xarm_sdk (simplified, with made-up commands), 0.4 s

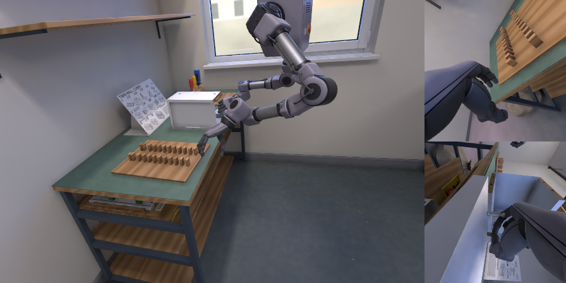R 485 -167 832, 86 19 -48, -9 97 23, 0, tips 16 37 108, 21 53 109, 5 45 63, -12 43 55, -28 41 51. L 200 446 900, -5 40 -92, -90 -42 -13, 65, tips 15 -6 124, 24 -87 125, 5 -87 125, -14 -86 122, -36 -87 109. Base. Camera -251 1184 1417, 45 -76 -47, -88 -46 -11
right.set_servo_cartesian([484.6, -167.2, 832.0, 154.9, 57.8, 163.5])
right.set_gripper_position(0)
right.move_thumb(15.7, 37.3, 107.7)
right.move_index(21.4, 53.0, 109.2)
right.move_middle(5.0, 44.7, 62.9)
right.move_ring(-11.8, 43.1, 55.3)
right.move_little(-27.8, 40.6, 51.0)
left.set_servo_cartesian([200.3, 446.2, 899.6, -171.7, 22.1, -62.0])
left.set_gripper_position(579)
left.move_thumb(14.8, -6.5, 124.1)
left.move_index(24.1, -86.9, 125.3)
left.move_middle(5.0, -86.7, 125.4)
left.move_ring(-14.3, -86.4, 122.2)
left.move_little(-36.5, -87.1, 109.5)
base.move(0.0, 0.0, 0.0)

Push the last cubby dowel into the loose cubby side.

right.set_servo_cartesian([482.3, -168.8, 831.3, 153.9, 59.1, 162.7])
right.set_gripper_position(3)
right.move_thumb(17.7, 41.3, 106.7)
right.move_index(21.4, 46.9, 105.2)
right.move_middle(5.0, 44.8, 62.9)
right.move_ring(-11.7, 43.2, 55.2)
right.move_little(-27.7, 40.7, 51.0)
left.set_servo_cartesian([200.0, 446.2, 899.7, -171.8, 22.1, -62.0])
left.set_gripper_position(578)
left.move_thumb(14.9, -6.6, 124.2)
left.move_index(24.1, -87.1, 125.3)
left.move_middle(5.0, -86.6, 125.3)
left.move_ring(-14.4, -86.6, 122.4)
left.move_little(-37.0, -87.2, 108.9)
base.move(0.1, -0.1, 0.0)
